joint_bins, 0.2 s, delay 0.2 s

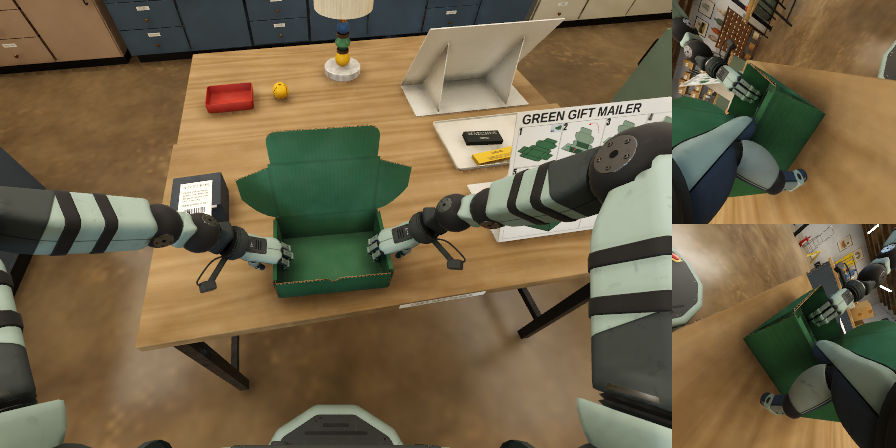R joints 110 19 14 92 -20 -20 -106, 494 -120 24, 19 2 -98, -11 99 0, 35, tips 13 16 104, 18 64 105, 4 64 105, -11 64 102. L joints 107 40 34 104 5 -10 -115, 467 143 25, 18 0 -98, -8 100 -1, 36, tips 12 -16 104, 18 -65 105, 3 -64 106, -11 -64 102. Torso joints 720. Base. Head 0 54. Camera 125 0 663, 58 0 -81, 0 -100 0

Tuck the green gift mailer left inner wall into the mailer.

129 128 128 128 128 128 128 109 128 128 128 127 128 128 128 128 128 128 128 128 129 129 128 129 128 128 128 110 128 128 128 128 128 128 128 128 128 128 129 127 128 128 128 128 128 128
